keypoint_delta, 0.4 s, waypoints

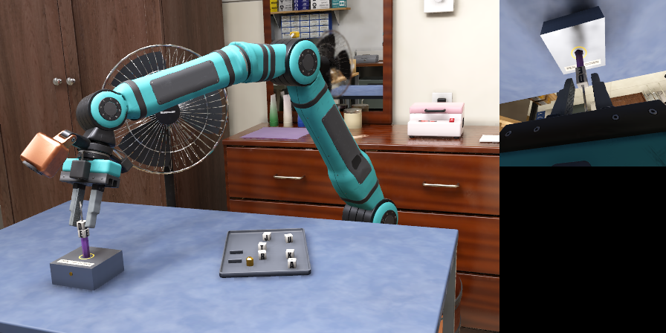R -346 350 1113, -17 90 -41, 92 0 -38, 28. Base. Camera 470, -1 22 97, 100 5 0

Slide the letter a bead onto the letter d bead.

R555495532501500500501500500 B500501500
